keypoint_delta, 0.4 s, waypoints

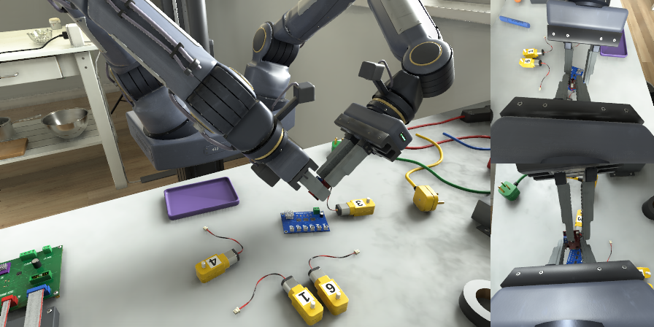R 103 323 435, 62 76 16, 36 -10 -93, 29. L 123 298 432, -70 63 -33, -36 9 93, 14. Camera 381, -2 53 85, 100 4 0

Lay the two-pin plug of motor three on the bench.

R500500500510497473490503527 L500499499501500495497501506
